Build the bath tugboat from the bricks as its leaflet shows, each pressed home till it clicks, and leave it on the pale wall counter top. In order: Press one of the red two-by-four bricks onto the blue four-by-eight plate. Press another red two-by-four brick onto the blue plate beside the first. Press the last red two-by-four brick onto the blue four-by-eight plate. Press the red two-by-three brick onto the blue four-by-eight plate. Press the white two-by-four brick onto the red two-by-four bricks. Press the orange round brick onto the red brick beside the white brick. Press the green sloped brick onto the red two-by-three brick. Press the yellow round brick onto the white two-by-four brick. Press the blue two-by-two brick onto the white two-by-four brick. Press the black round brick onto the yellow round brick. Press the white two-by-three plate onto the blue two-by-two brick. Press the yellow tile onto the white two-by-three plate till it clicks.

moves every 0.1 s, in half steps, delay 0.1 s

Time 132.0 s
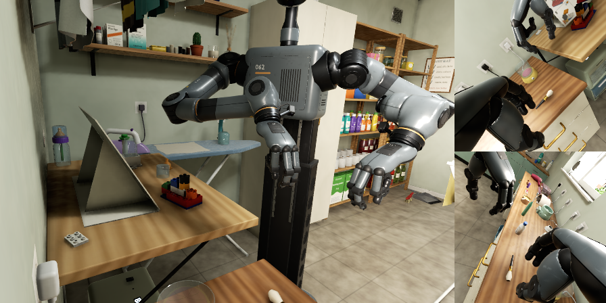C514 R534551399502600500529500404040t517519624i526576624m506575625r487540566e458519480 L581557386500600500593500537041t517482623i526424624m506425624r487460567e664510459

hold
hold
hold
Rt500498500i500502501m500499499
Rt500491501i501509502m500488493
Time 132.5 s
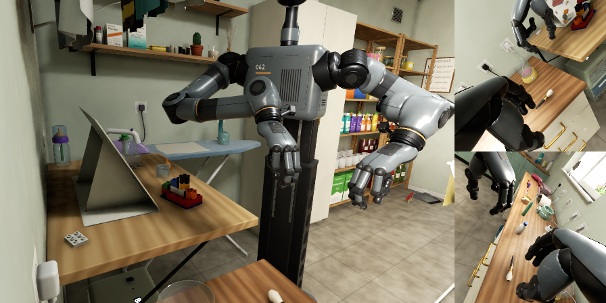C514 R534552399502600500529500404040t517519624i526576624m506575625r487540566e458519480 L581557386500600500593500538041t517482623i526424624m506425624r487460567e664510459

Rt500480501i502520502m500475478
Rt500474499i502522500m500472460
Rt500478497i502519497m500482463
Rm500494479
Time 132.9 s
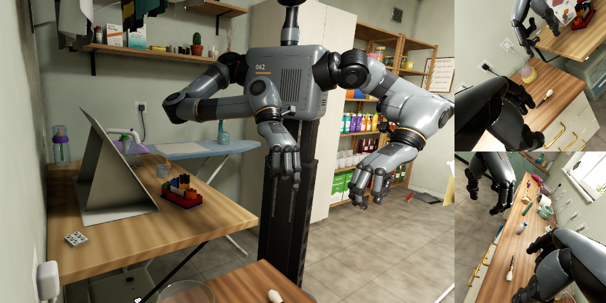C514 R535552399502600500529500404060t517495624i528599626m506546592r487540566e458519480 L581557386500600500593500538041t517482623i526424624m506425624r487460567e664510459

Rm500498492
Rm500500495
Ri500499500
R491502497500502500500t500505502i499493501m500501497
